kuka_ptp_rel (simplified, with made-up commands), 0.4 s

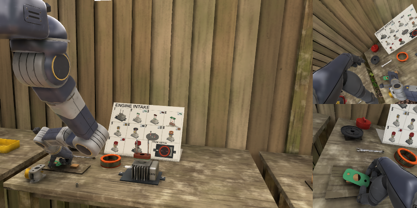R joints 7 37 -81 64 -4 -58 110, 535 48 16, 16 34 -93, 91 -41 0, 19, tips 17 22 106, 17 69 108, 6 43 74, -10 40 65, -21 39 59. L joints 18 110 -56 99 77 -115 75, 427 31 522, 0 0 -100, -100 0 0, 96, tips 15 12 123, 21 -106 124, 4 -106 125, -13 -107 122, -28 -104 102. Torso joints 745. Base. Camera -464 -588 533, 97 17 -18, 18 -98 3

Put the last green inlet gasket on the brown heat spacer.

R: PTP_REL {A1 0.60, A2 0.16, A3 0.19, A4 1.53, A5 0.39, A6 -1.13, A7 -0.92}
R: GRIP(3.2)
R: SET_index({index_x 0.9, index_y -2.7, index_z -0.4})
R: SET_middle({middle_x 0.0, middle_y 0.1, middle_z -2.7})
R: SET_ring({ring_x 0.0, ring_y 0.0, ring_z -2.8})
R: SET_little({little_x 0.7, little_y 0.6, little_z -2.7})
